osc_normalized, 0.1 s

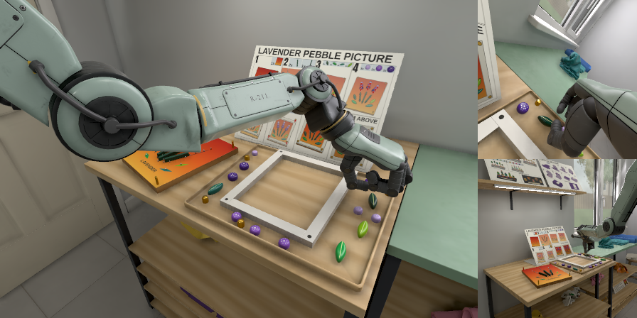R 567 -453 42, 0 -13 -99, 1 -99 13, 7, tips 23 37 128, 24 75 130, 8 52 90, -14 49 80. Base. Camera 50 -395 416, 77 37 -52, 40 -91 -6

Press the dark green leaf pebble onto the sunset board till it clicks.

[0.023, 0.000, -0.019, 0.019, -0.005, 0.014, 0.88, 0.000, 0.000, 0.000, 0.000, 0.000, 0.000, 0.000, 0.000, 0.000, 0.000, 0.000, 0.000, 0.000, 0.000, 0.000]
